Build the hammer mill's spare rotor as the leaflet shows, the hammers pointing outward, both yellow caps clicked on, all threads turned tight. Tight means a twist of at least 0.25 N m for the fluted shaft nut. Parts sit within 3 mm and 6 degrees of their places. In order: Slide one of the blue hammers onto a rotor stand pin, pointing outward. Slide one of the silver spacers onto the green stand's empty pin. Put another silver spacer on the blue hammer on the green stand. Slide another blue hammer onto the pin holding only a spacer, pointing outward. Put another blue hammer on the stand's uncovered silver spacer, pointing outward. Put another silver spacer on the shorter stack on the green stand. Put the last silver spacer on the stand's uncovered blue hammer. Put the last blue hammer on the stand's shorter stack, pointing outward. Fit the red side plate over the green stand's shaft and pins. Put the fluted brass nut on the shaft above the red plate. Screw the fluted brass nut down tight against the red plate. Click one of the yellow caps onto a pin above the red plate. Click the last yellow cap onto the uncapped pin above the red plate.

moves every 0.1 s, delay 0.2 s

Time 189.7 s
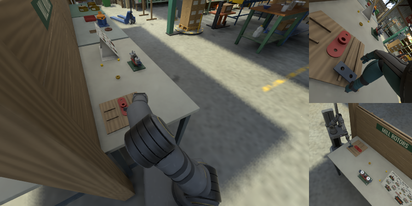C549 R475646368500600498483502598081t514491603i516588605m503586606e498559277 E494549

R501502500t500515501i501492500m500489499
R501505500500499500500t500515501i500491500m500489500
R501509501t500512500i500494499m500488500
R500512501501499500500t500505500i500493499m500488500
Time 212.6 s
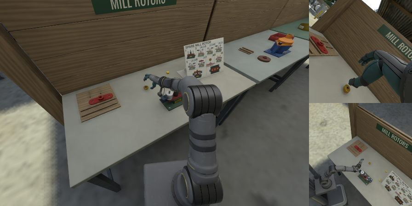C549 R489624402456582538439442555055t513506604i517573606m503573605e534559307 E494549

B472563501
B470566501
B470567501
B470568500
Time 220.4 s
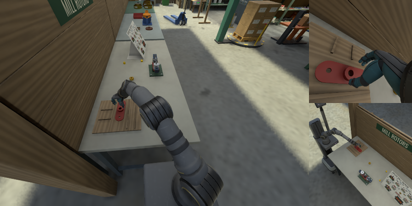C549 R440649378500600500410500543055t513506604i517573606m503573605e502574306 E494549

R502517500
R502519500
R501518500
R501514500
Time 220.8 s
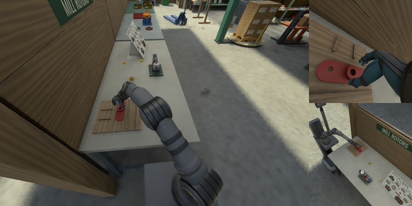C549 R440652378500600500410500543055t513506604i517573606m503573605e501575306 E494549

R501510500
R501505501
hold
hold
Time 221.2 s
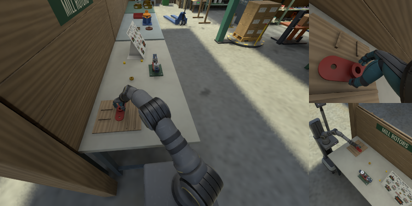C549 R441658378500600500410500543055t513506604i517573606m503573605e500577308 E494549

hold
Rt500504500i500499500m500497500
Rt500506500i500496500m500495500
Rt500506500m500495500
Rt500505500i500496500m500495500
Rt500504500i500496500m500495500
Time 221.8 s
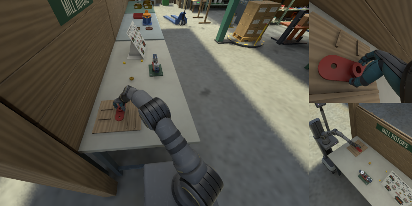C549 R440659378500600500410500543050t513508604i517572606m503571605e500577308 E494549

Rt500504500i500496500m500495500
Rt500504500i500495500m500495500
Rt500499500i500495500m500495500
Ri500494500m500500499
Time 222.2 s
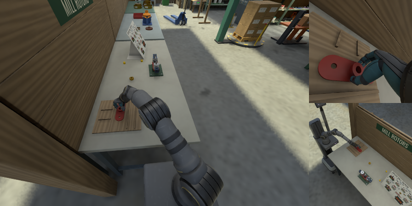C549 R440659378500600500410500543040t513513604i517567606m503565605e500577308 E494549

Rt500507499i500495499m500498499
Rt501522495i500489497m500494498
Rt503534489i500481494m500489497
Rt503535488i499479494m501488497
Ri499478493m501487496
Rt504534488
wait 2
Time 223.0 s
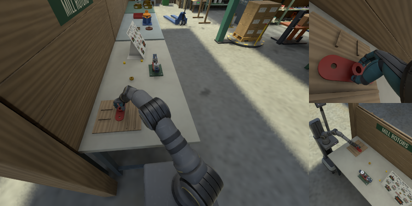C549 R441659378500600500409500543034t512516604i518562605m503562605e500577308 E494549

R501496500t504533488i499479494m500488496
R501492500t505534487i499478493
R504485500500501500500
R510477501500503500500
R525474503500506500500
R540474505500509500500
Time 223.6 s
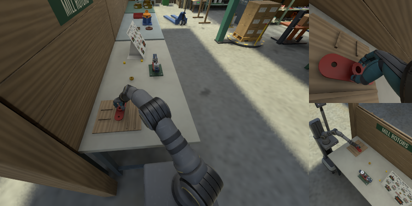C549 R441656378500600500410500543034t514516604i517563605m503561605e501577307 E494549

R558477508500513500500
R570480508500516500500
R577483508500518500500
R580484506500518500500t501534487e527474486
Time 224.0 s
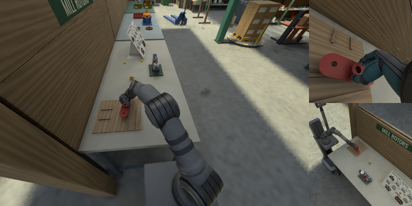C549 R455649380500600500415500553033t514516604i517563605m503561605e506569304 E494549

R580484505500518500500
R581484504500518500500
R581484503500519500500
R581484501499519500500
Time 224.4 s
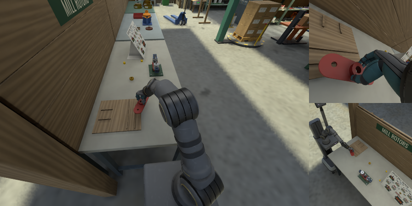C549 R481644382499600500428499570033t513516604i517563605m503561605e516559300 E494549

R581484500499519500500
R579484499499519500500
R575485498500518499500
R567486498500516499500
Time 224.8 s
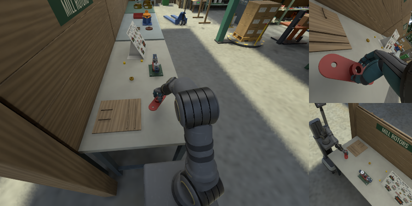C549 R509639383499600500446499584033t513516604i517563605m503561605e525554295 E494549

R551489498500512500500
R535492498500508500500
R518495499
hold
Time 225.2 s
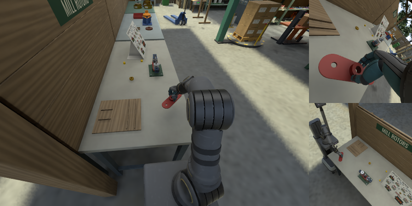C549 R530635382499600500462500592033t513516604i517563605m503561605e530551292 E494549

hold
hold
hold
hold
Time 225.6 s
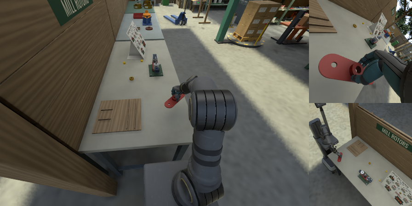C549 R533635382500600500464500593033t513516604i517563605m503561605e531551291 E494549

hold
R500498500
hold
hold
B500498502
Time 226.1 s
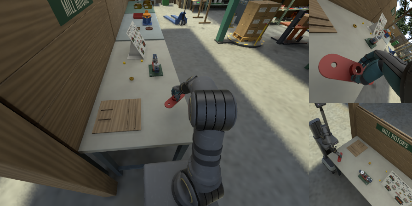C549 R533635382500600500464500593033t513516604i517563605m503561605e531551291 E494549

B500493508
B499486516
B499477526
B499469535
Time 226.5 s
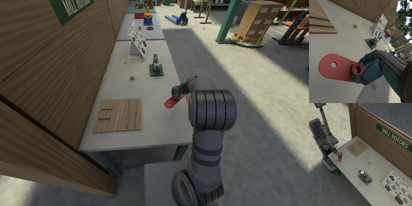C549 R533635382500600500464500593033t513516604i517563605m503561605e531551291 E494549

B500461544
B500455552
B500448559
B500442566
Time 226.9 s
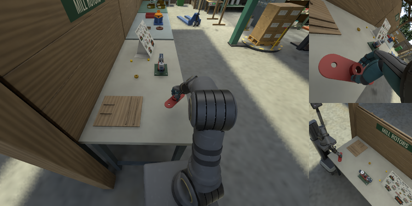C549 R533635382500600500464500593033t513516604i517563605m503561605e530551291 E494549

B501437572
B502433577
B502430581
B502427585
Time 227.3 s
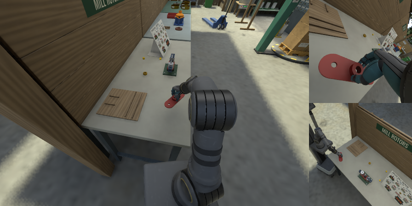C549 R533635382500600500464500593033t513516604i517563605m503561605e529551291 E494549

B502424587
B502423588
B502423588
B502424587
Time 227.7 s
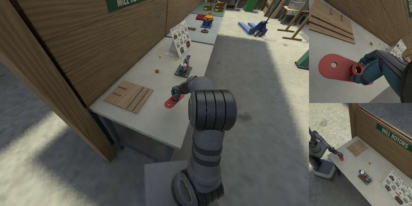C549 R533635382500600500464500593033t513516604i517563605m503561605e529551291 E494549

B502426585
B502428582
Rt501534488i500478494m502487496 B502431579
B502435574
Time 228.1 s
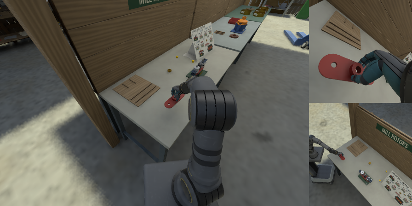C549 R533635382500600500464500593033t513516604i517563605m503561605e528551291 E494549

B501441569
B500447562
B500453555
Rt505534487 B500459547
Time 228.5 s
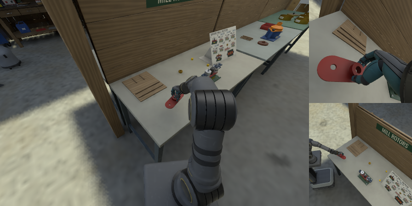C549 R533635382500600500464500593034t511516604i519562605m504562605e529551291 E494549

B500466538
B499474530
B499482521
Rt506534487 B499490511
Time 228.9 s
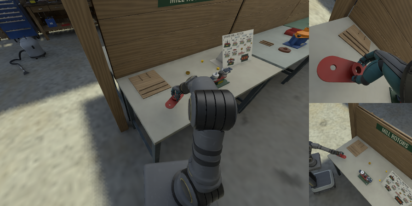C549 R533635382500600500464500593034t511516604i519562605m504562605e530551291 E494549

B501495505
B504492505
B508484510
R502499501 B513474516
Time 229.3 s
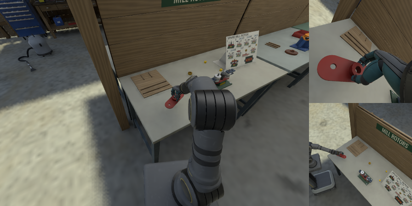C549 R533635382500600500464500593034t512516604i519562605m504562605e531551291 E494549

B517465522
B521457528
Rt505534487 B525450532
B528445536
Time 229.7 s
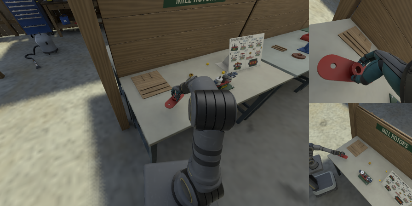C549 R533635382500600500464500593034t513516604i519562605m504562605e530551290 E494549

B531440539
B532437541
B534435542
B534435542
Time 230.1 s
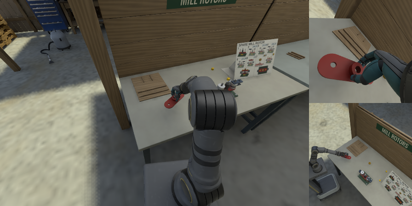C549 R533635382500600500464500593034t515516604i519562605m504561605e529551290 E494549

B534435542
B532437541
B530441539
B528446536
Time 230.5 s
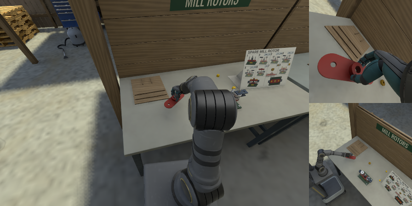C549 R533635382500600500464500593034t515516604i519562605m504561605e528551289 E494549

B525451532
B521458527
B517465522
B513474517
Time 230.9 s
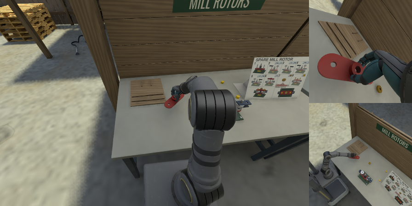C549 R533635382500600500464500593034t515516604i519562605m504561605e529551290 E494549

B508483511
B503492505
hold
hold
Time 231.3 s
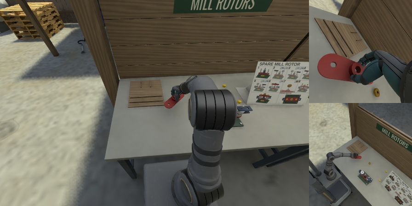C549 R533635382499600500464500593034t515516604i519562605m504561605e530551290 E494549

hold
hold
R508497499500502500500
R517495497500505500500
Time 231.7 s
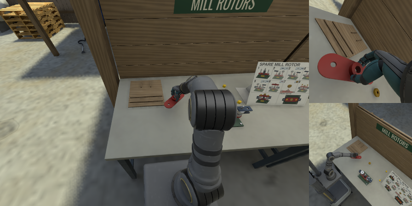C549 R533635382500600500464500593034t515516604i519562605m504561605e531551291 E494549

R535491494500509500500
R551488491500513500500
R565485488500517500500
R573484487500520500500
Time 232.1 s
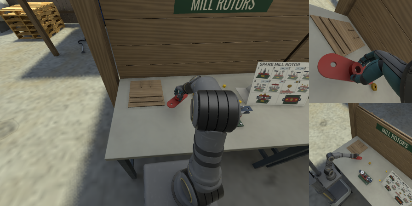C549 R540633381500600500470500595034t515516604i519562605m504561605e532550290 E494549

R577483485500521500500
R578483484500521500500
R578483481500521500500
R577483480500521500500
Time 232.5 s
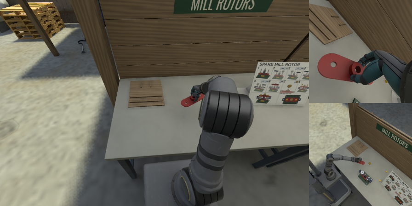C549 R564629376500600500492499600034t515516604i519562605m504561605e536549287 E494549

R577483479499521500500
R576483478499520500500e509506512
R573485478500520500500
R567487478500518500500
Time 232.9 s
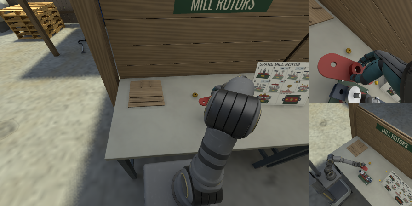C549 R591623370499600500517500599034t515516604i519562605m504561605e540549288 E494549

R554492482500515500500
R538497487500511500500
R521501493
R509502497
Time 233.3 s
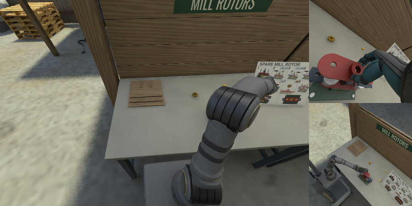C549 R612620363499600500536500593034t515516604i519562605m504561605e544552293 E494549

R503501499
hold
hold
hold
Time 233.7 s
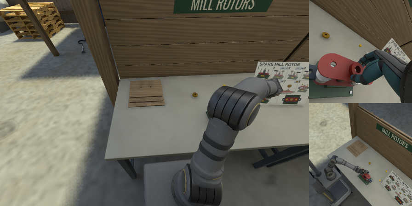C549 R616621362499600500540500592034t515516604i519562605m504561605e546553295 E494549

R500500500
R500503500500499499500
R500507500499498499500
R500510500499497499500
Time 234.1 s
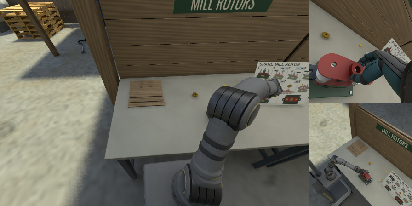C549 R616621362499600500540500592034t515516604i519562605m504561605e546553295 E494549

R500510500
R500508500500498500500
R500504500500498500500
R500501500
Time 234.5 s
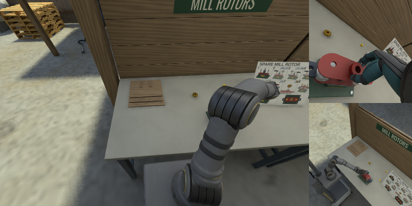C549 R616625361500600499537501593034t515516604i519562605m504561605e547554296 E494549

hold
hold
hold
R500499500
R500500500499500499500
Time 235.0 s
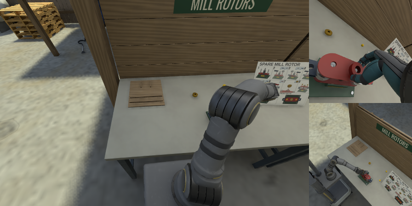C549 R616626361500600500536500593034t515516604i519562605m504561605e547554296 E494549

R500502500
R500503500
R500504500
R500505500
R500505500
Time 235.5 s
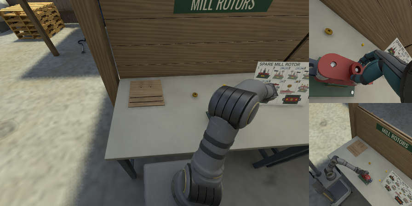C549 R616627361501600499536501593034t515516604i519562605m504561605e547554297 E494549

R499505500
R500505500
R499505500
R500505500
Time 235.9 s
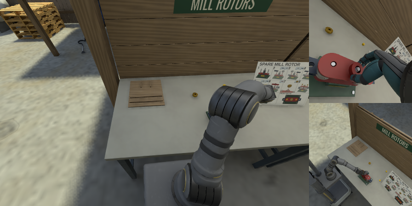C549 R617629361501600499536501593034t515516604i519562605m504561605e548555297 E494549

R500505500
R500504500t502534487i498478493m500487494
R500504500
hold
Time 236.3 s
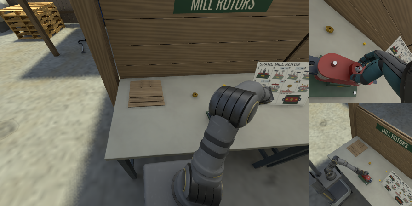C549 R616632361501600499536501593034t515516604i519562605m504561605e548555298 E494549

hold
R500499500
hold
hold
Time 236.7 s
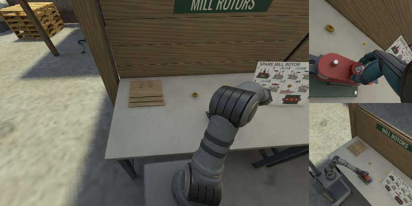C549 R617633361501600499536501593033t515516604i518562605m504561604e549555298 E494549

R500500500t500518496i499489498m500493498
Rt501500500i500499500m500499500
Rt500499500i500501500m500501500
Rt500499500i500502500m500502500
Rt500499500i500502500m500502500
Rt500498500i500502500m500503500
Rt499492500i500508500m500508500
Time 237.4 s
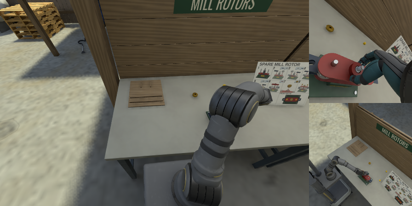C549 R617633362501600499536501593039t515513604i518565606m504563605e549555298 E494549

Rt498493500m500508500
Rt498495500i500505500m500505500
Rt498499500i500501500
hold
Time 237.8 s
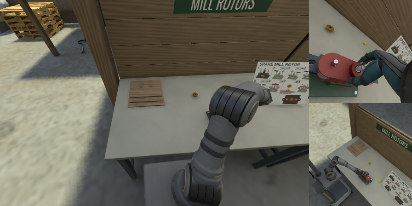C549 R617633361501600499536501593052t514507605i518572606m504570605e549555298 E494549

hold
R500496501m499501500
R499492501
R497487506
R493485512
R485491526
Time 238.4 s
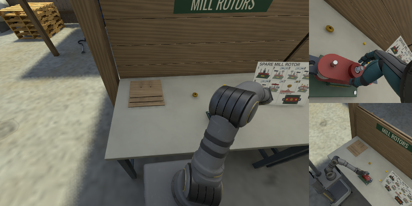C549 R616632362501600499536501593053t513506605i518572606m503572605e548555298 E494549

R476499539
R468510552e486514525
R462517560501500500500e484520531
R459521564
